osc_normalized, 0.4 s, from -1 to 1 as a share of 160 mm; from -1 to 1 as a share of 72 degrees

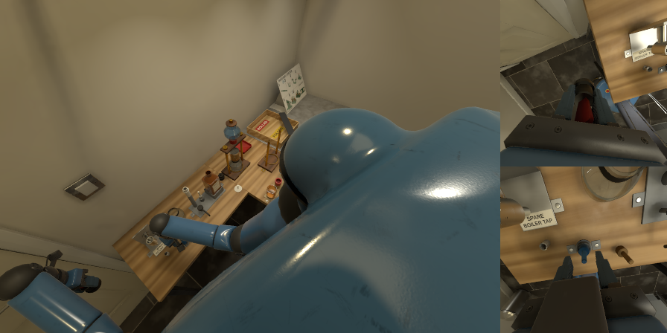R 465 5 71, 0 0 -100, 9 -100 0, 44. L 536 308 178, -1 0 -100, -44 -90 0, 33. Base. Camera 80 -56 914, 40 -46 -79, -75 -66 0

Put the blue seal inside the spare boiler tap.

[0.001, -0.001, -0.092, 0.000, 0.000, 0.000, 0.06, 0.000, 0.000, 0.000, 0.000, 0.000, 0.000, 0.57, 0.000, 0.000, 0.000]
